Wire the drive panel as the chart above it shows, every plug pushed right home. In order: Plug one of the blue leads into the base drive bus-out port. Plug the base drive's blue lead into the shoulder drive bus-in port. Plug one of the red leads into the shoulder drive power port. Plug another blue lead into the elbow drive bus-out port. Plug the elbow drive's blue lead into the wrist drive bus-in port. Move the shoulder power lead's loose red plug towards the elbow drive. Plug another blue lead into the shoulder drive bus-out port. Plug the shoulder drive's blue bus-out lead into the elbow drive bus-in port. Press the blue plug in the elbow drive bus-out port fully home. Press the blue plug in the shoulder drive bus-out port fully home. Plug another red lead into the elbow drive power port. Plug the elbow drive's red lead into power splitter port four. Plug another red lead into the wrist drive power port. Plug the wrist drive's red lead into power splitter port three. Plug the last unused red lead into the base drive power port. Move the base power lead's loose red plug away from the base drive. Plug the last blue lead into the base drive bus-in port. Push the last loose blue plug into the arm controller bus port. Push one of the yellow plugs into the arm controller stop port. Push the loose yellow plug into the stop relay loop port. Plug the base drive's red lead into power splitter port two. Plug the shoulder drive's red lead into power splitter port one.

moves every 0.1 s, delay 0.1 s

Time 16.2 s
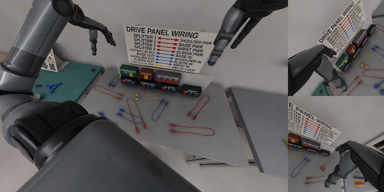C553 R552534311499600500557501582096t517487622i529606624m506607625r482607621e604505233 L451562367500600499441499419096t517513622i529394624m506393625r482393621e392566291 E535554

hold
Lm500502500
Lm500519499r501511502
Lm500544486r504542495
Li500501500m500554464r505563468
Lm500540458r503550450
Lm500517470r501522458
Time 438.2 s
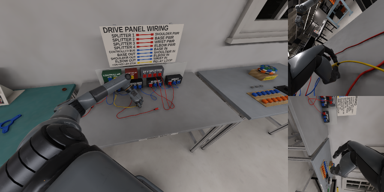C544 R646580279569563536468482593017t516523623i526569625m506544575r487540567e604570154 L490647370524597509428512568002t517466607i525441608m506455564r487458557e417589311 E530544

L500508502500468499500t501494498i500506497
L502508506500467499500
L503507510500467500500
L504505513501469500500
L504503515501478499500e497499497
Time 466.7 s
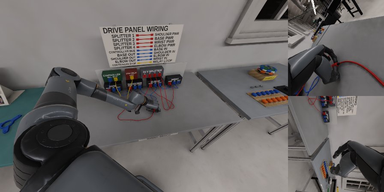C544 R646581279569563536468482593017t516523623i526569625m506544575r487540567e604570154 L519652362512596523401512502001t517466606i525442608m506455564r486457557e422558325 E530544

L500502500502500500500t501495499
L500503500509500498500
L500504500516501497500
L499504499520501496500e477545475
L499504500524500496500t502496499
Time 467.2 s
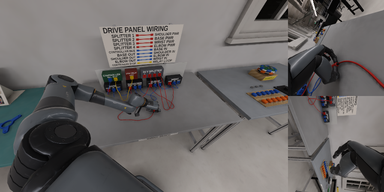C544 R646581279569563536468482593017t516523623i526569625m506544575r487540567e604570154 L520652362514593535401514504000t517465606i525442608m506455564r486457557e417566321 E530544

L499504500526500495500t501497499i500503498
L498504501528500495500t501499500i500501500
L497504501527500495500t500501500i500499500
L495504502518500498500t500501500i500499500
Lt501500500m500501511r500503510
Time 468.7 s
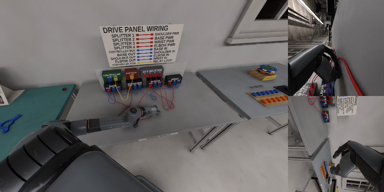C544 R646580279569563536468482593017t516523623i526569625m506544575r487540567e604569154 L520651362523561576403519514000t517465607i525441608m506456566r487459559e409600294 E530544

L500496501t502486493i499514492m500499499r500499499
L500485502r500499499
L500472503t503487494i499513492m500500499r500499499
L499461504499497498500t503492497i499509495m500500499r500499499
L498453508499493497500t503494498i500507496
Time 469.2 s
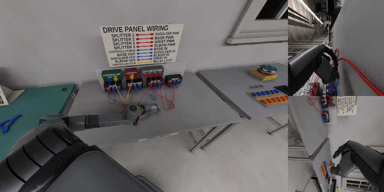C544 R646580279569563536468482593017t516523623i526569625m506544575r487540567e604569154 L520644363523561576403519514000t516465607i525441609m506455564r486457557e407593299 E530544

L496451514499491495500
L493453522499489494500e495470512
L488461531499487493500t502493497i499508496e498479509
L485470539499487493500i500507496e500490505
L483480546499487493500i500508496
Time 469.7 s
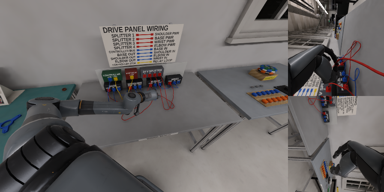C544 R646580279569563536468482593017t516523623i526569625m506544575r487540567e604569154 L516620373515561578404528496000t516465607i525441609m506455563r486457556e404577306 E530544

L483486549500487493500t502494498i500507496
L484493551500487493500t502492497i499509495
L486497551501489494500t502491496i499510494
L489501547501492496500t502489495i499511493
L491504542501495498500t503488494i499513492
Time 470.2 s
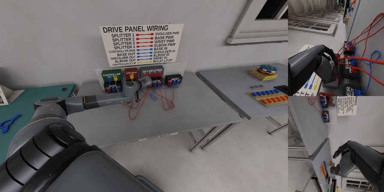C544 R646580279569563536468482593017t516523623i526569625m506544575r487540567e604569154 L507613400504561579412540474000t516465607i525441609m506455563r486457556e408581308 E530544

L494504533t504486493i499514491
L496503524
L497501513
Lt503490495i499511493
Lt502494498i499507496
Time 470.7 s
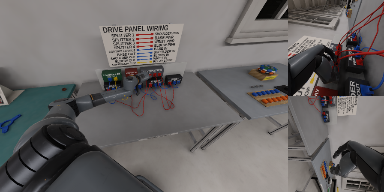C544 R646580279569563536468482593017t516523623i526569625m506544575r487540567e604569154 L503615415502560580414542471000t516465607i525441609m506455563r486457556e415585312 E530544

hold
hold
L500501504
L500501508
L500500508
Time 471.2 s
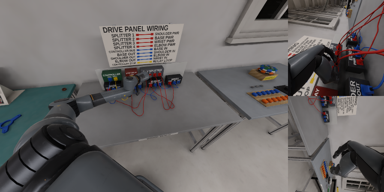C544 R646580279569563536468482593017t516523623i526569625m506544575r487540567e604569154 L503615416502560580414542471000t516465607i525441609m506455563r486457556e415586312 E530544

L499499506
L499500505
L499500505
L499500504t502492497i499509495
Lt502490496i499510494
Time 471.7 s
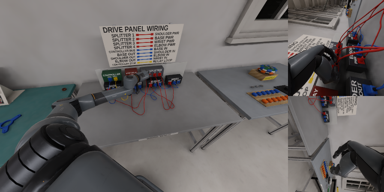C544 R646580279569563536468482593017t516523623i526569625m506544575r487540567e604569154 L503615419502560580414542471001t516465607i525442609m506455563r486457556e417586314 E530544

L499500503t502489495i499511493
Lt503487494i499512492
Lt504483491i499516489
L499500504t506474484i498524482m500500501r500501501
L498499506t507471480i498526478
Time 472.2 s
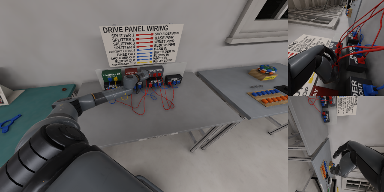C544 R646580279569563536468482593017t516523623i526569625m506544575r487540567e604569154 L503615420502560580414542471000t516465607i525442609m506455563r486457556e417586314 E530544

L497499508i498527478
L497500510m500500499r500499499
L497500511500499500500i498527477
L496500511
L496500511
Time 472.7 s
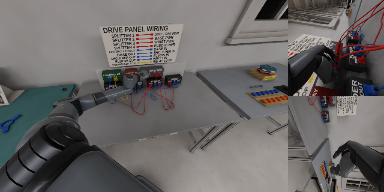C544 R646580279569563536468482593017t516523623i526569625m506544575r487540567e604569155 L503615421502560580414542471000t516465607i525441609m506455563r486457556e418586315 E530544

hold
hold
hold
hold
L499501503t505477486i498522484
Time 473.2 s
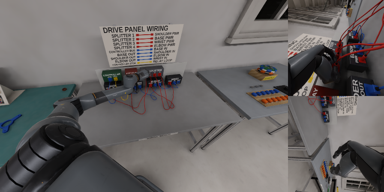C544 R646580279569563536468482593017t516523623i526569625m506544575r487540567e604569155 L503615422502560580414542471000t516465607i525441609m506455563r486457556e418586315 E530544

L500502499t501492496i499508496
L501502498t500501500i500499500
L501501497t500502500
L501500494t501503500i500498500
L502498492t501503500i500498500
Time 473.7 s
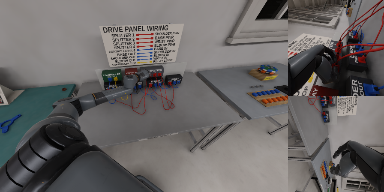C544 R646580279569563536468482593017t516523623i526569625m506544575r487540567e604569154 L503615420502560580414542470002t515466607i525440609m506455563r486457556e418586314 E530544

L502491489t501504500i501496500
L503488483t500502500i500498500m500501503r500501502e488484499
L505491472t501507500i501494499m500501507r500502506
L507496461t501507501i501494500m500502507r500503506
L509499452m500500506r500502506
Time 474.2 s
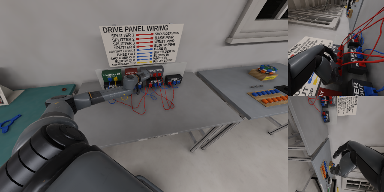C544 R646580279569563536468482593017t516523623i526569625m506544575r487540567e604569154 L504611412502560580414542470009t516471607i526436609m506456567r487458559e413581312 E530544

L509499447i500498500m500500505r500501505
L508499445
L504498445e484493486
L491496449e478484482
L478493455e472473477
